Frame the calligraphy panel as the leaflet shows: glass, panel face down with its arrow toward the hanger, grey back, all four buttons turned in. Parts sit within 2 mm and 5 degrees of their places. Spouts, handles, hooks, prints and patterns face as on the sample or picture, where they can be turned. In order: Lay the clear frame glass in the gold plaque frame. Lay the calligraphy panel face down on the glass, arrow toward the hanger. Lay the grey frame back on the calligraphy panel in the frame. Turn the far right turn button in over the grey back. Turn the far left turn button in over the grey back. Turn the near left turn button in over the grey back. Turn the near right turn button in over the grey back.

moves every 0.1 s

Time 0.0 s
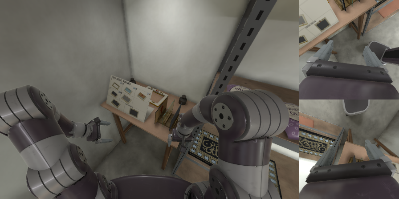C543 R541655322500600501400500503094e546540283 L441650338554575539530526408094e429545290

R501499499 L501499499
R500493500 L506504496498502501500
R500482501 L513513492496504504500
R501469501 L523523484493508508500
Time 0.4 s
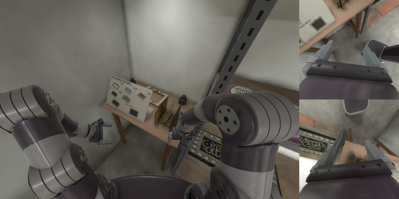C543 R541650322500600501400500503094e546539280 L445654335552579533525523406094e430546291

R501459500 L530532475490512511500
R501460499 L532536467488516514500
R501469497 L530537460487518517500
R501481498 L523534456488519519500
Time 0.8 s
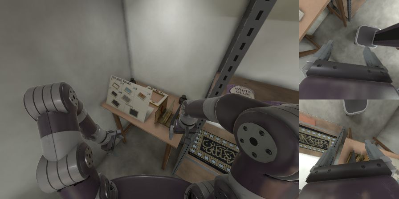C543 R541636322500600501400500503094e548535268 L456668324541591510501510401094e439549300

L515529455490520519500
L508521462493518516500
L503513473496513512500
L500506483498508507500
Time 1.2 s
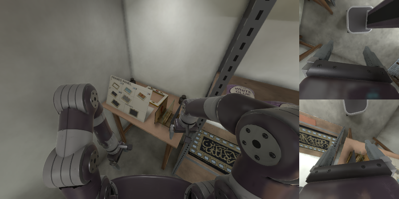C543 R541634322500600501400500503094e547535267 L460678307517598491474496404094e450552305

R500499498 L499502492499503503500
hold
hold
hold
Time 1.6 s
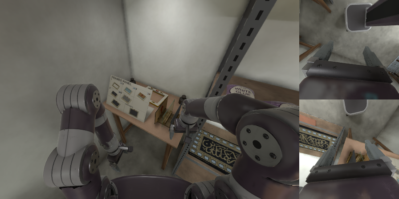C543 R541634322500600501400500503094e548535267 L460678306515598490473495404094e452553306

R500497499 L500497500
R500491499e500491500 L500490499e500491498
R500483499e500483500 L500482499e500483498
R500476499e500479499 L500475500e500476499
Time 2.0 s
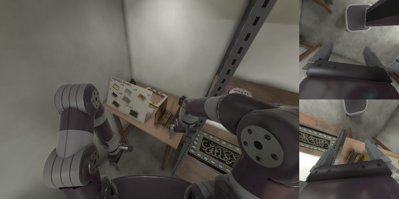C543 R541634322500600501400500503094e548536266 L460677306515598491473495404094e451553305

R500475499e500479498 L500475499e500476499
R500476499e500478499 L500477499e500478500
R500478499e500478500 L501478499e500479501
R500478499e500478500 L500478499e500478501
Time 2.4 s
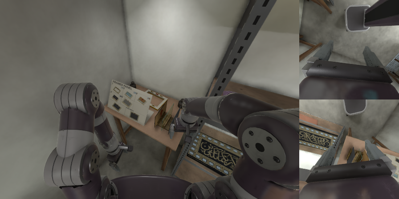C543 R541633322500600501400500503094e548535266 L460677306515598491473495404094e452551305

R500479499e500479501 L500479500e500480501
R500484499e500480504 L500484500e500485502
Re500487504 L500492499
hold
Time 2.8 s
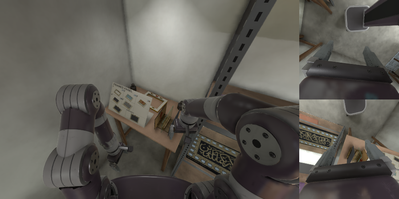C543 R541634322500600500400500503094e547535267 L460678306515598490473495404094e451553306

hold
hold
hold
hold
B504502500
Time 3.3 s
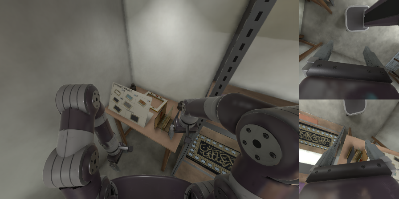C543 R541634322500600501400500503094e547535267 L460678306515598490473495404094e451553305

B510507500
B518512500
B527517501
B534521501
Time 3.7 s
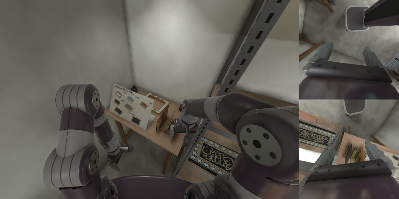C543 R540634322499600501400499503094e546535269 L460678307515598491473495404094e450553307

L498501504 B541526501
B546529501
R499499501 B550532501
B554534501
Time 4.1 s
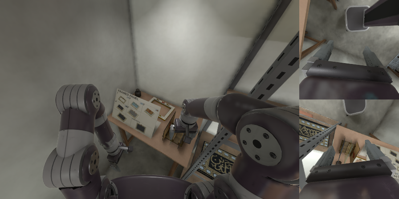C543 R541634322500600501400500503094e549535264 L460678306515598491473495404094e453553303

B558536501
B558537501
B559537501
B558536501
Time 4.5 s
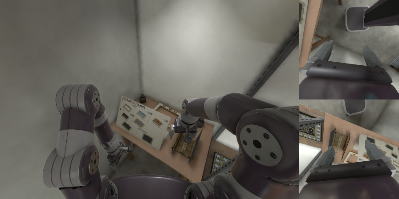C543 R541634322500600500400500503094e550535263 L460678306516598490473495404094e454553302

B556535501
B553534501
B549531501
B544528501
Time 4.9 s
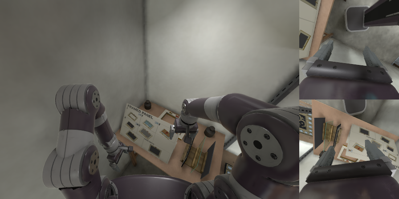C543 R541634321500600500400500503094e548535266 L460678306516598490473495404094e452553304

B538524500
B531520500
B524515500
B515510501
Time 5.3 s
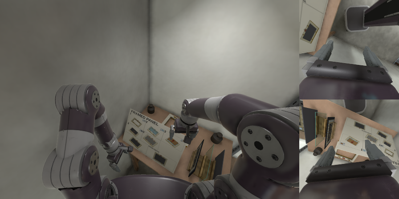C543 R541634321500600500400500503094e549534264 L461678305516598490473495404094e453552303

B507504501
B507501500
B517500500
B532500500
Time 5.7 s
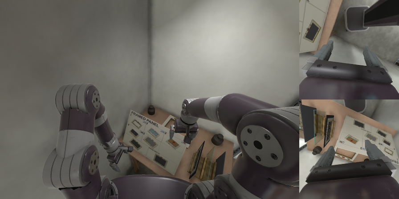C542 R541633323500600502400500503094e547535269 L460678308515598491473496404094e451553307

B544500500
B550500500
B551500500
B545500500
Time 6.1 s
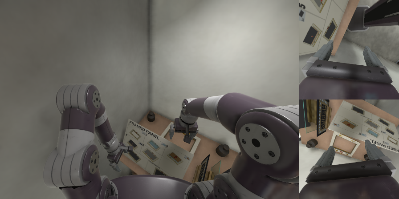C543 R541635322500600500400500503094e548535265 L460679306515598490473494404094e452553304

B534500499
B520500500
hold
hold
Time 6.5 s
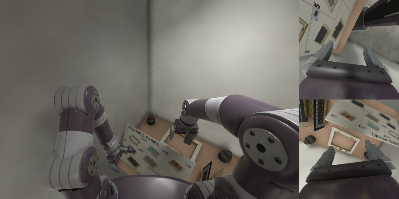C543 R541634320500600501400500503094e547534264 L460678305515598490473495404094e451552303

hold
hold
hold
hold
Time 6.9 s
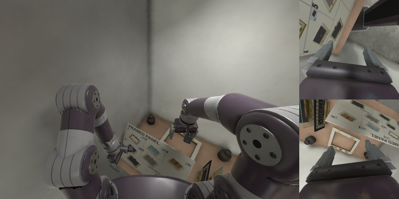C543 R541634322500600500400500503094e547535267 L460678306515598490473495404094e452553305

hold
hold
hold
R508496498
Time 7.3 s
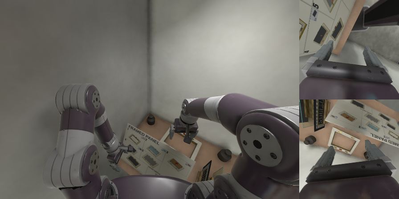C543 R541634322500600501400500503094e547535267 L460678306515598490473495404094e452553305

R519495500500500500494
R532501500
R543509499500500500489
R550515495
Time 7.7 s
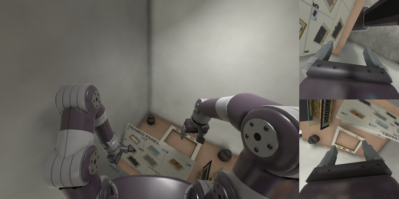C543 R556636322499600501400499503078e550535267 L460678306516598490473495404094e452553305

R551519490499501500489
R549522484497505500500
R547524479496509500488
R543526473495511500500
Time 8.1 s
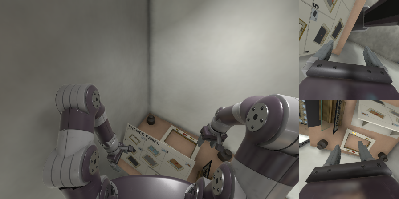C543 R577646315497600496401497512055e556537274 L460678306516598490473495404094e451553305

R539527468494512500490
R533528463493513500500
R528528459493514501492
R524528455492515501500
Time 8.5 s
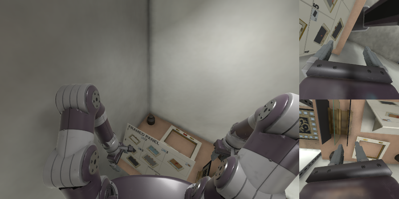C543 R591658299492599488405497532037e568541279 L460678306516598490473495404094e451553305

R519528454492515501497
R514527458492514501500
R511526462493513501500
R506522472495510500500
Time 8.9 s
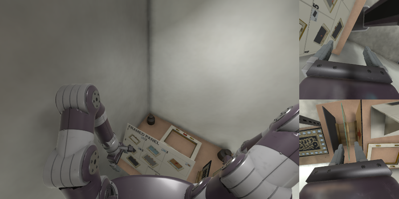C543 R597670283486597480414498550034e582549280 L460678306515598490473495404094e451553305

R502516483496506499500
R500508492
hold
R499500499500500500500
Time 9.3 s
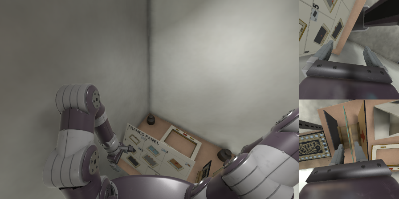C543 R597673280486597478415500553034e587552281 L460678306515598490473495404094e451553305

hold
hold
hold
hold
R499498499
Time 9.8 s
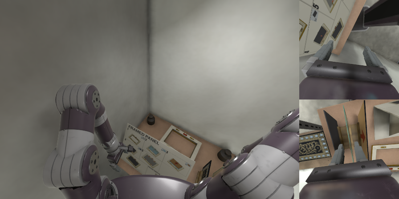C543 R598673280486597478415500553034e587552281 L460678306515598490473495404094e451553305

R498498499
hold
hold
hold
R499506499
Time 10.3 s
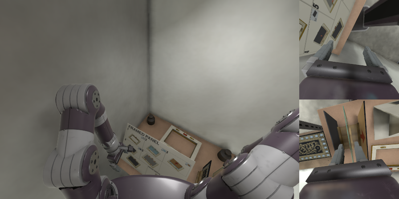C543 R597673280486597478415500553034e587552281 L460678306515598490473495404094e451553305

R499513499
R498520498
R498524497
R497523496500500499500
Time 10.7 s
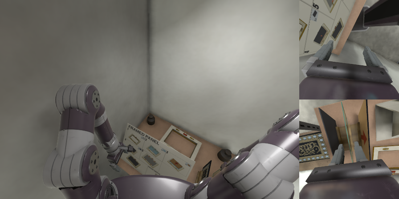C543 R597682279486596478415500553034e592558284 L460678306515598490473495404094e451553305

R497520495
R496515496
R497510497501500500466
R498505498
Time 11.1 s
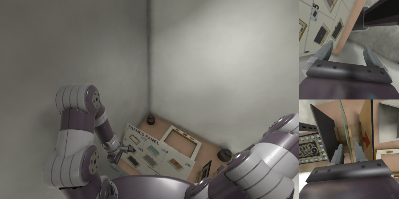C543 R596689278486597478415500553026e596564286 L460678306515598490473495404094e451553305

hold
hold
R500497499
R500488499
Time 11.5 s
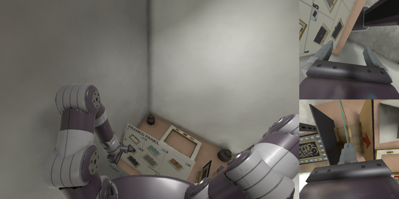C543 R596689278486597478415500553001e596565285 L460678306515598490473495404094e451553305

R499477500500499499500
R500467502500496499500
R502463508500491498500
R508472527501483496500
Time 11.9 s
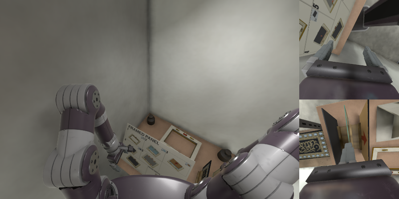C543 R597677280490597478412502548000e587554282 L460678306515598490473495404094e451553306

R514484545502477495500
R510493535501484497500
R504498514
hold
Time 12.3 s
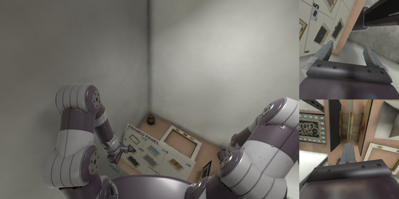C543 R601672292500598478404506528000e582552287 L460678306515598490473495404094e451553305

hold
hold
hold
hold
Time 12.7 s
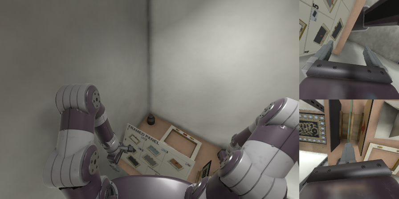C543 R601672293499598478404506528000e582552288 L460678306515598491473495404094e451553306

R497501494499505501510
R495504487499510502527
R493509480499514502500
R492513477498516502533
